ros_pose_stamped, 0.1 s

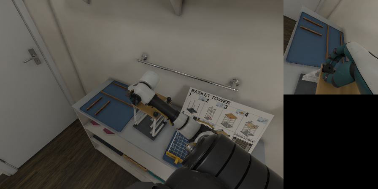R 457 -383 254, 0 -1 -100, 100 -8 0, 23, tips 16 28 125, 24 65 125, 6 66 125, -11 43 56, -22 42 51. Base. Head -43 43. Camera 51 -60 787, 53 -50 -68, -68 -73 0
pose: {position: {x: 0.4570, y: -0.3828, z: 0.2538}, orientation: {x: 0.736, y: 0.677, z: -0.006, w: 0.003}}
gripper: {position: 0.0227}
thumb: {thumb_x: 0.0160, thumb_y: 0.0276, thumb_z: 0.1248}
index: {index_x: 0.0241, index_y: 0.0648, index_z: 0.1250}
middle: {middle_x: 0.0058, middle_y: 0.0657, middle_z: 0.1253}
ring: {ring_x: -0.0105, ring_y: 0.0432, ring_z: 0.0557}
little: {little_x: -0.0220, little_y: 0.0416, little_z: 0.0510}
base: {forward: 0.0000, left: 0.0000, turn_left: 0.000}
head: {pan: -0.751, tilt: 0.750}

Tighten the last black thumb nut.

pose: {position: {x: 0.4561, y: -0.3839, z: 0.2542}, orientation: {x: 0.569, y: 0.822, z: 0.000, w: -0.001}}
gripper: {position: 0.0278}
thumb: {thumb_x: 0.0155, thumb_y: 0.0251, thumb_z: 0.1246}
index: {index_x: 0.0242, index_y: 0.0677, index_z: 0.1247}
middle: {middle_x: 0.0058, middle_y: 0.0689, middle_z: 0.1251}
ring: {ring_x: -0.0108, ring_y: 0.0436, ring_z: 0.0554}
little: {little_x: -0.0212, little_y: 0.0408, little_z: 0.0520}
base: {forward: -0.0001, left: 0.0000, turn_left: 0.000}
head: {pan: -0.749, tilt: 0.748}
